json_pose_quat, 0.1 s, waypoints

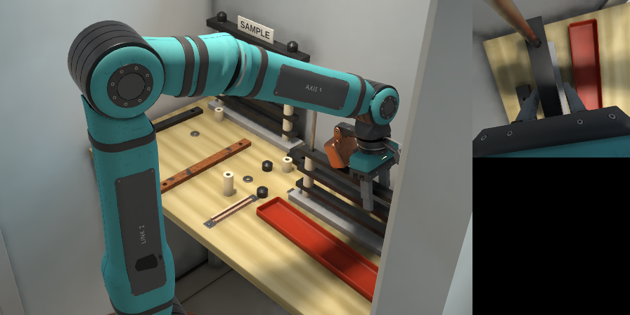R 540 -176 119, -1 -21 -98, -100 1 1, 47. Camera -393 -704 945, 57 59 -57, 72 -69 0
{"arm": {"position": [0.540, -0.176, 0.119], "rotation": [0.077, 0.699, -0.707, 0.072], "gripper": 0.047}}

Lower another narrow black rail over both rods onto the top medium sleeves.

{"arm": {"position": [0.540, -0.176, 0.118], "rotation": [0.076, 0.697, -0.709, 0.072]}}
